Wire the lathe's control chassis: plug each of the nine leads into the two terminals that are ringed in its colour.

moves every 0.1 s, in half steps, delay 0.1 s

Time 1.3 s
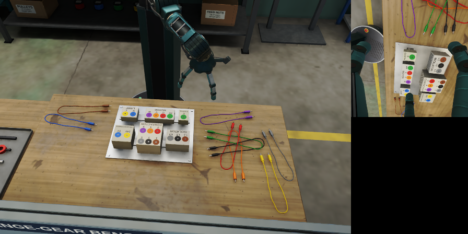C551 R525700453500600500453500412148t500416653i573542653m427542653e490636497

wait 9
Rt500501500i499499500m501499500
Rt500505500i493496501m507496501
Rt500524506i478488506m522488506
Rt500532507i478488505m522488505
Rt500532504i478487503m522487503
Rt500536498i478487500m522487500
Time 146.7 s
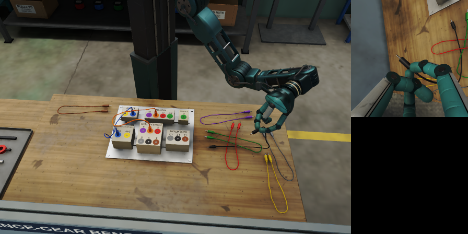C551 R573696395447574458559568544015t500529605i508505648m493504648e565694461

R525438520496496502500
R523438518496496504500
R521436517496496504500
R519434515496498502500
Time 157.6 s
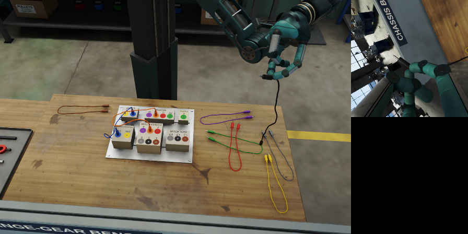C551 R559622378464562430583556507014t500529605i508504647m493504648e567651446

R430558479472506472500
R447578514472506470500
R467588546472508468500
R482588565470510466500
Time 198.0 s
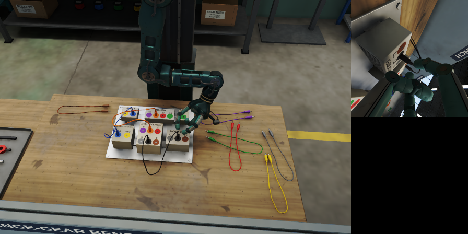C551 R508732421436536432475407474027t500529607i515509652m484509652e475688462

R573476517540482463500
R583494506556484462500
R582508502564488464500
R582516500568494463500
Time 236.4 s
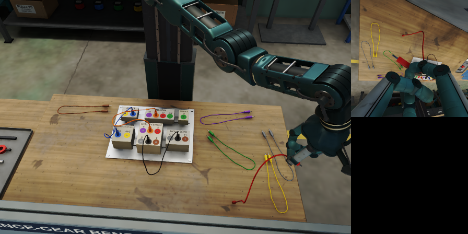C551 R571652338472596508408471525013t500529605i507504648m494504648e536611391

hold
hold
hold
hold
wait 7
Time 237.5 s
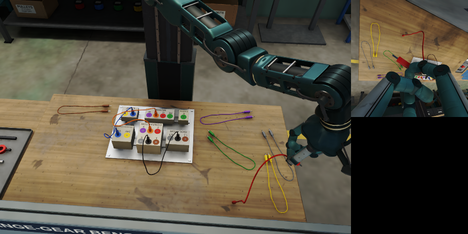C551 R571652338472596508408471525013t500529605i507504648m494504648e536611391

hold
hold
hold
hold
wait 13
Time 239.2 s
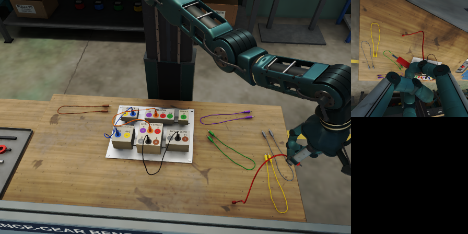C551 R571652338472596508408471525013t500529605i507504648m494504648e536611391

hold
hold
hold
hold
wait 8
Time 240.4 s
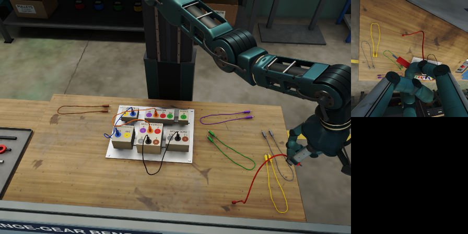C551 R571652338472596508408471525013t500529605i507504648m494504648e536611391

hold
hold
hold
hold
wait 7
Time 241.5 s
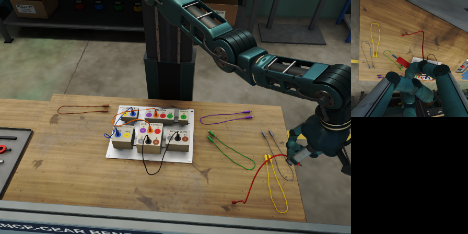C551 R571652338472596508408471525013t500529605i507504648m494504648e536611391

hold
hold
hold
hold
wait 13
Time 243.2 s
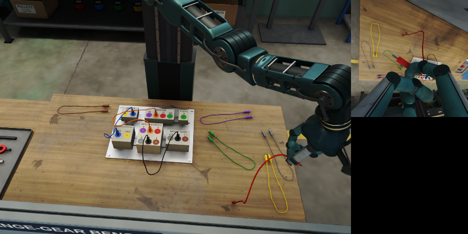C551 R571652338472596508408471525013t500529605i507504648m494504648e536611391

hold
hold
hold
hold
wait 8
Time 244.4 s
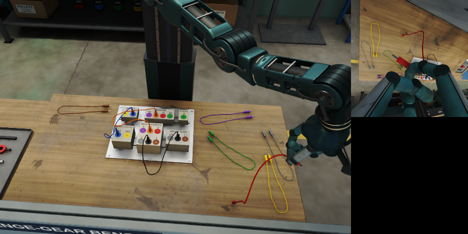C551 R571652338472596508408471525013t500529605i507504648m494504648e536611391

hold
hold
hold
hold
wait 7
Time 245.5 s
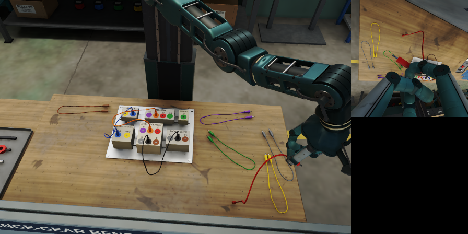C551 R571652338472596508408471525013t500529605i507504648m494504648e536611391

hold
hold
hold
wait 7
B496500500
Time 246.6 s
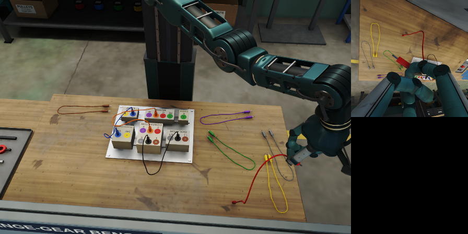C551 R571652338472596508408471525013t500529605i507504648m494504648e536611391

B484500500
B467500500
B454500500
B450500500
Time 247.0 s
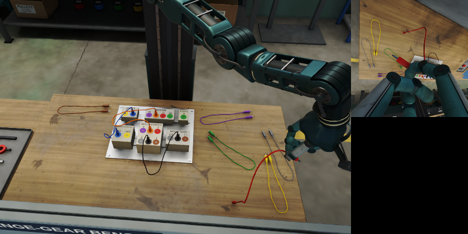C551 R572653345472596509408471524013t500529605i507504648m494504648e536611397

B455500500
B468500500
B485500500
hold
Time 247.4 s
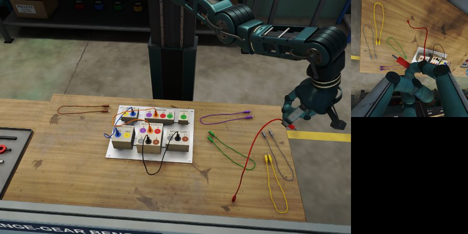C551 R576651367472596506408471525013t500529605i507504648m494504648e539611415

hold
hold
hold
hold
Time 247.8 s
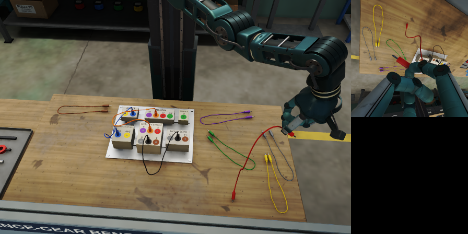C551 R575653362472596508408471524013t500529605i507504648m494504648e539611416

hold
hold
hold
hold
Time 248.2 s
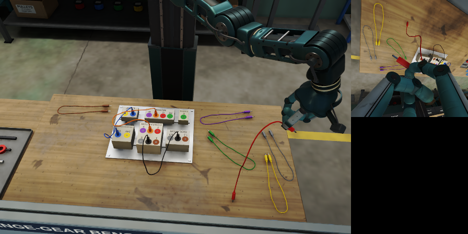C551 R575652364472596507408471525013t500529605i507504648m494504648e539611416

hold
hold
hold
hold
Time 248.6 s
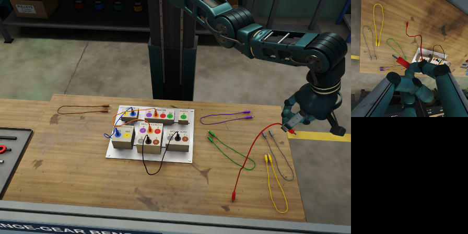C551 R575652364472596508408471525013t500529605i507504648m494504648e539611416

hold
hold
R496502502
R491504511
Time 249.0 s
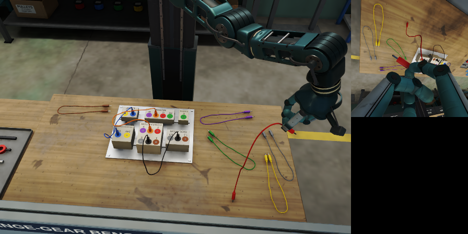C551 R575652363472596508408471525013t500529605i507504648m494504648e539611416

R483506521498500498500
R478510526496502494500
R474512526489504491500
R472510526485504485500
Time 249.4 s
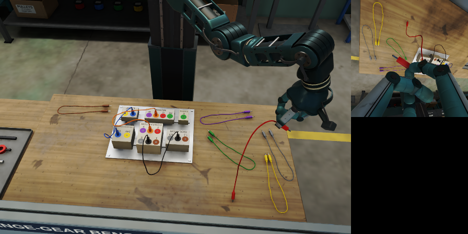C551 R571654368475597505407474526013t500529605i507504648m494504648e538623417

R472510528483506481500
R472510530478506477500
R470512534476508476500
R465514539474508474500
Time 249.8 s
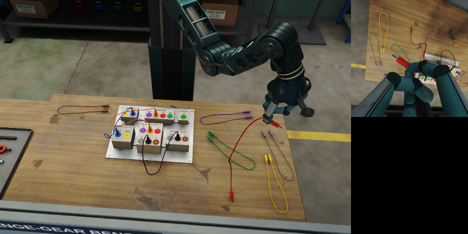C551 R566657373490599492406493532013t500529605i507504648m494504648e532643422

R453518549474506476500
R444524560475502482500
R433532571473500488500
R427538577472498494500
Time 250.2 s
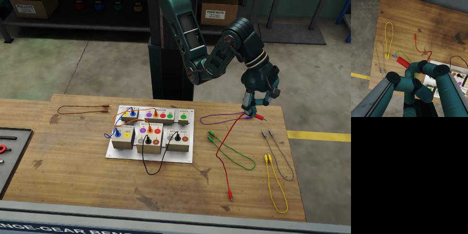C551 R556661383505596473407515535013t500529605i507504648m494504648e522663433

R427550577470498508500
R433560571471496522500
R442574564477492548500
R452582557485490567500
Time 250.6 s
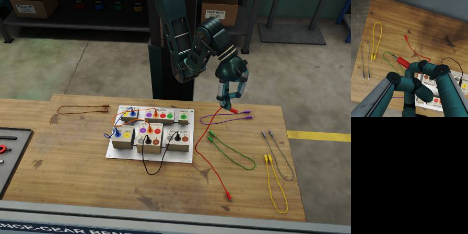C551 R541672398499588453405514529013t500529605i507504648m494504648e510680454

R456580563489490573500
R453576573491488569500
R445566578494488559500
R435560579499488550500
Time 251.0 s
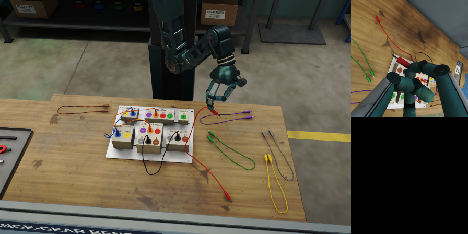C551 R530688412462574444408468521013t500529605i507504648m494504648e502687476

R431558577505488546500
R433562573511490545500
R441570570517490547500
R453578569521490547500
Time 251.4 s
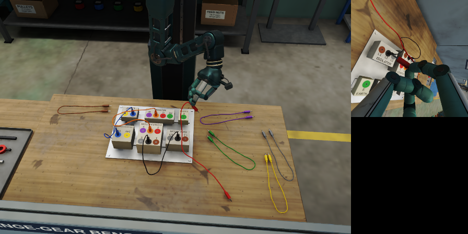C551 R515701428444559442422438512013t500529605i507504648m494504648e485689489

R465586571521490541500
R469588568518490535500
R450576560520500535500
R427564551523512541500
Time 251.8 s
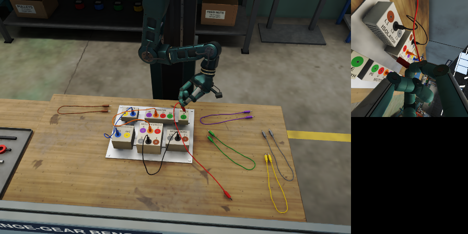C551 R506718442432548445444417497013t500529605i507504648m494504648e474687491

R421562542523518545500
R432566533521520541500
R451556523514516531500
R473538516509510517500
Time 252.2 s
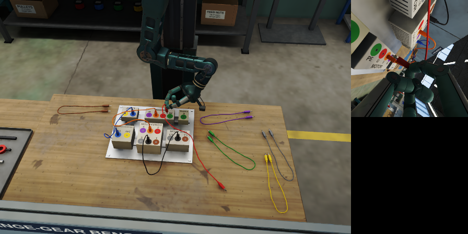C551 R490731451413531461471405490013t500529605i507504648m494504648e473687492

R489518511505504508500
R496506504
hold
hold
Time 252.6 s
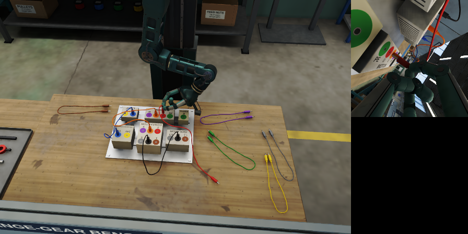C551 R488734452411527463476404488013t500529605i507504648m494504648e474687492

R500502498500500506500
R500506498501500510500
R502508498501500508500
R502510498
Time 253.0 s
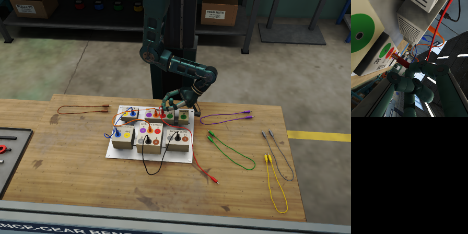C551 R488735452410523464481403488013t500529605i507504648m494504648e476687491

R500514500
R498516500
R498516500
R500514500
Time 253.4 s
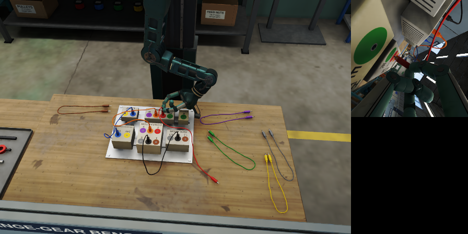C551 R488738452409522464481403488013t500529605i507504648m494504648e477688491

hold
hold
hold
Rt500500499i510506500m490506500
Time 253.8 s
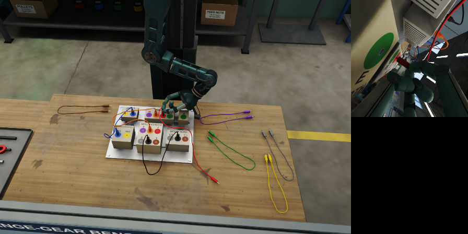C551 R488739452409522464482402488013t500529605i508504648m494504648e477688491

Ri509505499m491505499
Rt500500501i509505499m491505499
Ri505503503m495503503
Rt500500502i499500504m500500504
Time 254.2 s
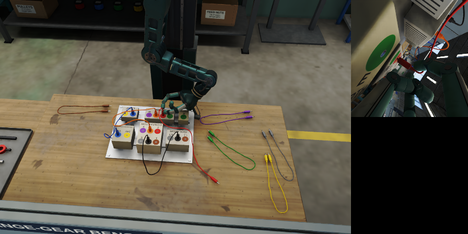C551 R488739452410522464481403488026t500529605i516509647m485509647e477688491

Ri496498503m503499503
Ri497498503m502499503
hold
hold
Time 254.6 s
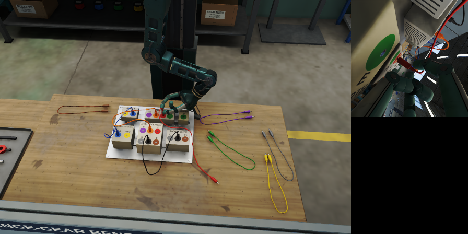C551 R488739452410522464481403488025t500529606i514508652m486508652e477688491

R500498498
R498498496
hold
hold
hold
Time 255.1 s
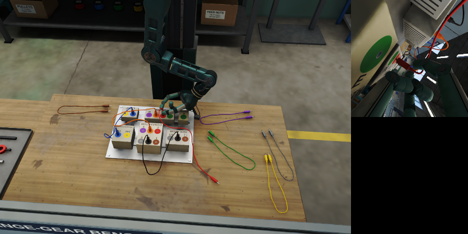C551 R487739452410522464481403488025t500529606i514508653m486508653e477688491

Ri483490490m518490490
Ri482490489m518489489
Ri482490488m518490488
Ri483490487m517490487
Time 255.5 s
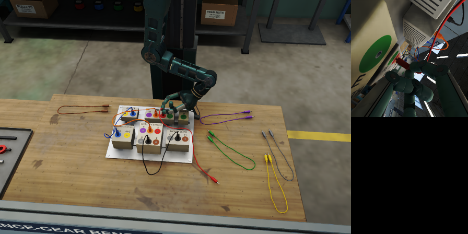C551 R487739452410522464481403488016t500529606i508505649m491505650e477688491

hold
Rt500500499
Rt500500498
Ri484491489
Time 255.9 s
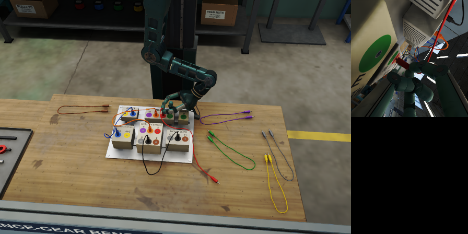C551 R487739452410522464481403488015t500529606i507504649m492505649e477688491

hold
hold
hold
R500504500
R498510500
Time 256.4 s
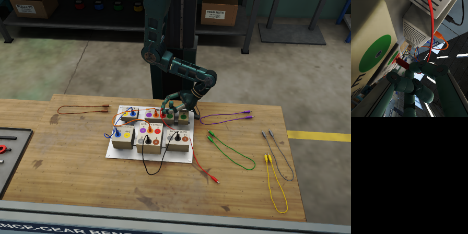C551 R487739452410522464481403488015t500529604i507504649m492505649e477688491

R498520500
R498528500t500500502
R500524500t500500499
Rt500497498
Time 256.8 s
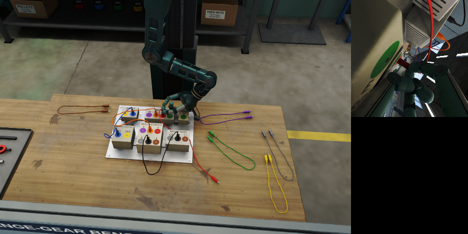C551 R487740452409521464482402488014t500530604i507504648m493504649e478688491

R498510498t500495501
R498502498t500493504
R498500498t500493503
R498502498
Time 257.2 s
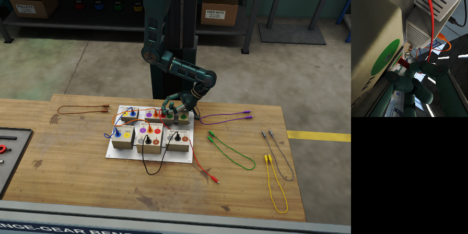C551 R487740452410524464480403487012t500527603i507504649m493504649e477688491

Rt500504502
Rt500506503
Rt500507503i502501499m497501499
Rt500503504i509505500m491505500
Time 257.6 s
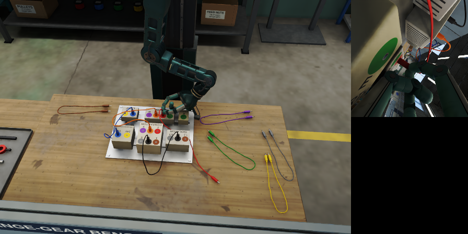C551 R487740452410523464480403487013t500529604i507504648m493504649e477688491

Rt500499503i509505499m491505499
Rt500498500i510506500m490506500
Rt500494502i504503501m496502501
Rt500491505i500500502m500500502
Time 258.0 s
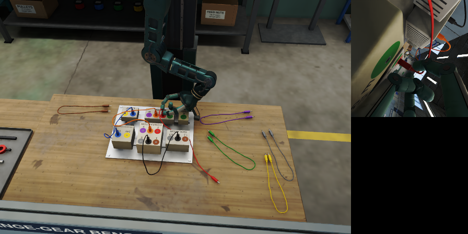C551 R487741452410523464481403487027t500531606i515509647m485509648e477688491

Rt500490506
Rt500493503m502499501
Rt500496499
Rt500499495
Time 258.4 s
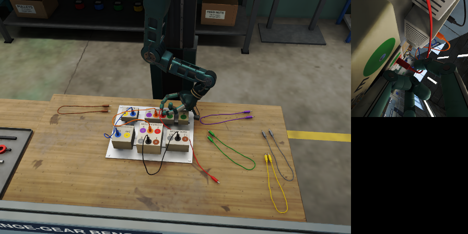C551 R487740452410523464480403488024t500524606i516509649m484509650e477687491

Rt500501492
Rt500503493
R502504500500500504500t500505498
Rt500506506
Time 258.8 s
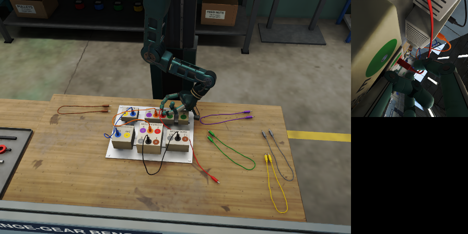C551 R487740452410523464480403487025t500527596i515509649m485509650e477688491

R500498500t500504514
R504482502t500499518
R512464501500498498500t500497507i499499501m501499501
R530450496497492480500t500498499i499499502m501499502
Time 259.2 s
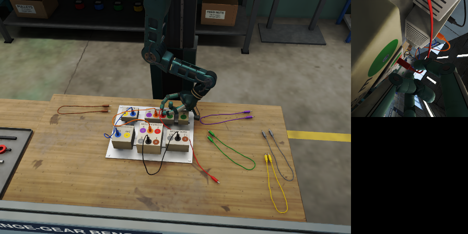C551 R487739452409522464481403487028t500532609i515509649m485509650e477688491

R552446492493488462500t500499495i499499502
R576456493498490448500
R594472494508494441500t500500498i499500501m501500501
R585488486522504442500t500500499
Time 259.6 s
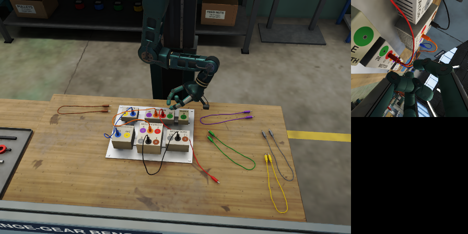C551 R498730451420543458459410487025t500530607i514508652m486508652e474687491

R568496473534514448500
R569498453538522447500
R582498434538526445500
R589498418536528443500
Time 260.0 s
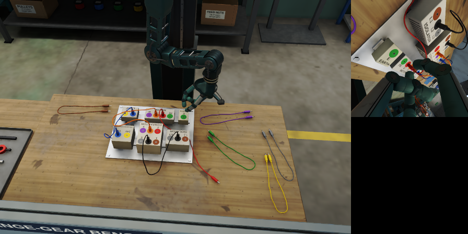C551 R515729446442578477425438476025t500530606i514508652m486508653e483688492

R586498406534530440500
R570498405520536437500
R550498406504542436500
R528498412490548439500
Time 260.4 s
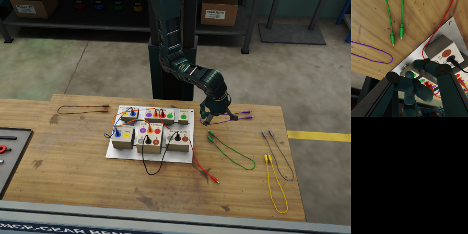C551 R534729428479598507403480486024t500530607i514508652m486508652e497688477

R510500411482552441500
R490504410478556445500
R475508405477560451500
R467518400475564458500
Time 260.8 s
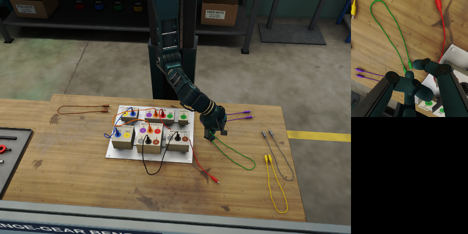C551 R538729409523597497405523522025t500530606i514508652m486508652e493688477

R465532400475564462500
R472560420480558471500
R482584443485548479500
R494580470491528491500
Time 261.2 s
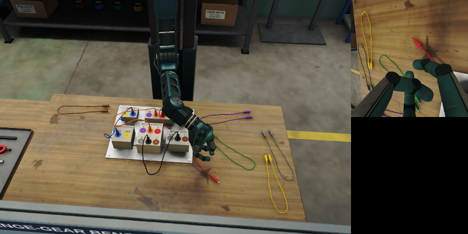C551 R533735387541585468433552552025t500530606i514508652m486508652e491689480

R501558488496512498500
R506530498
hold
hold
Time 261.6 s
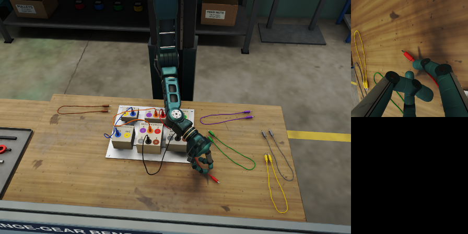C551 R532747382541582459443557558025t500530606i514508652m486508652e492688478

hold
hold
hold
R502500502
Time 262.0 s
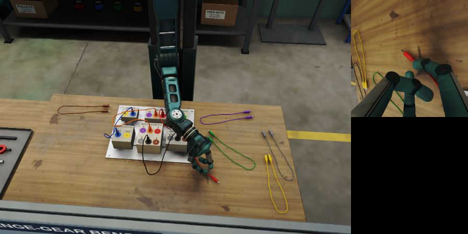C551 R532747383540582459442557558025t500530606i514508652m486508652e492688478

hold
hold
R500500500
hold
R500502498
